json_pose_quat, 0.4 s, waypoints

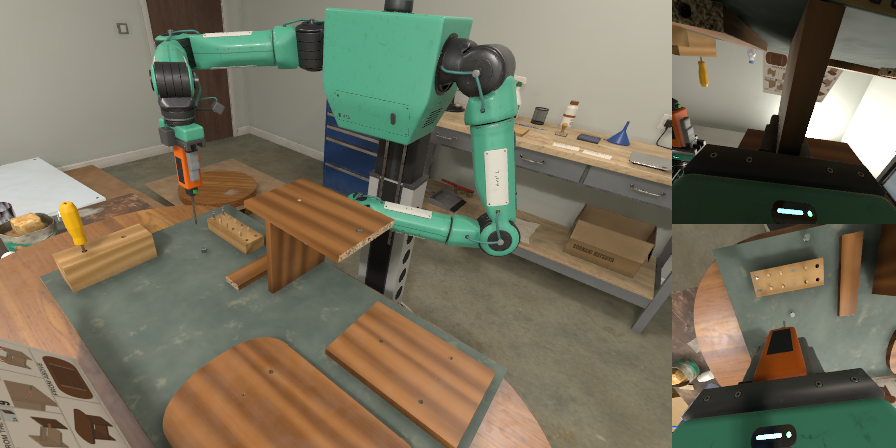R 534 -256 413, 0 0 -100, 7 100 0, 42. L 431 25 298, 100 -8 2, 8 100 0, 16. Base. Camera 970 472 772, -71 -47 -53, -59 81 6
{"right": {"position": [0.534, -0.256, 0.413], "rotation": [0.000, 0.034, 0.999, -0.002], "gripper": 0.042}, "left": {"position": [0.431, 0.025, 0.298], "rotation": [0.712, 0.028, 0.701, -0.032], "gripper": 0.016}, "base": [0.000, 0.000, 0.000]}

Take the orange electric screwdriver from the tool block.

{"right": {"position": [0.466, -0.215, 0.399], "rotation": [0.000, 0.038, 0.999, -0.002], "gripper": 0.032}, "left": {"position": [0.430, 0.026, 0.298], "rotation": [0.714, 0.031, 0.699, -0.027], "gripper": 0.000}}
